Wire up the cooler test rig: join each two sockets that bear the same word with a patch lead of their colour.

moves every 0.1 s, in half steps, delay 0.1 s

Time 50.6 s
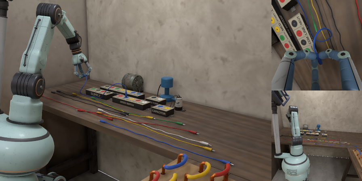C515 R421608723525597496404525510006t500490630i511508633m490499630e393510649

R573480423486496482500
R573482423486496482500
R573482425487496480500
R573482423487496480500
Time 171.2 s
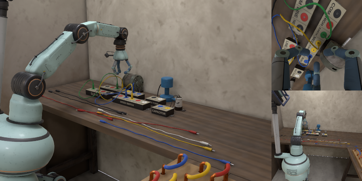C515 R476603731500600500567500575040t500472633i524514632m476514633e423535662

R490472486
R493486491
hold
hold
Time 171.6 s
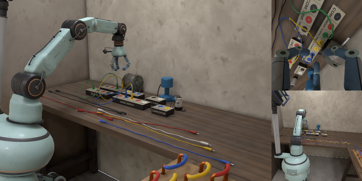C515 R474598728500600500567500575040t500472633i524514632m476514633e421530659

hold
R473500508500496500500t500506500i496498500m505497500
R443500518500488500500
R420500523502474502500i496498500
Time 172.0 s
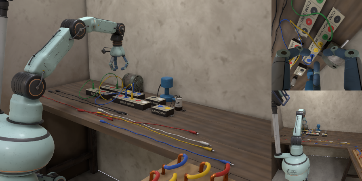C515 R470598729500600500565500576035t500475633i523513632m478512633e420529659

R407502528502460502500t500500499i499499500m502499499
R403502529502450502500t500503498i495497497m505497497
R399502530502442502500t500500499i498499499m503499499
R399500532504438501500t500503499i494496497m506497497
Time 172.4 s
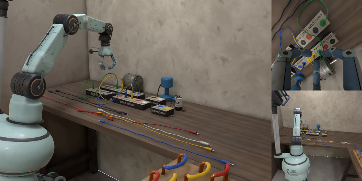C515 R450598735499600501537500593026t500478631i519511631m483510631e411523658

R397500530504434501500t500499502i501501502m497502502
R397500530504430503500i502501502
R401504531502430502500t500499501m496502502
R401508531504428501500
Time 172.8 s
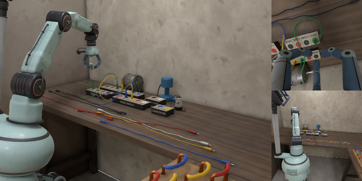C515 R427598742498600502487497599027t500478633i518511632m482511632e402519659

R399512530506426501500
R401520531506428503500
R405530529504430503500
R407538530504432501500
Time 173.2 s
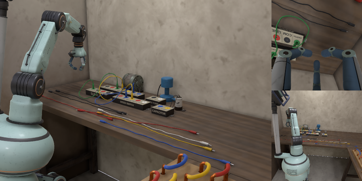C515 R405602748496600504437494577027t500478632i519511632m481511633e395519661

R409544528506434501500
R409548528506438501500
R412550526506444501500
R422548524506454501500
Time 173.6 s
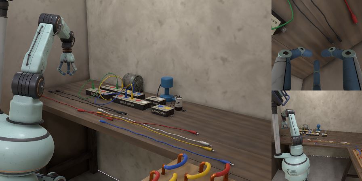C515 R385612754494600505408492539027t500478632i519511632m481511633e389523667

R431548521504462501500
R449542515502478500500
R468536512502490500500
R485520506
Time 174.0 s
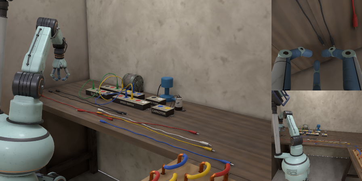C515 R371622758493600506402492516027t500478632i519511632m481511633e383528673

hold
R500500498
hold
hold
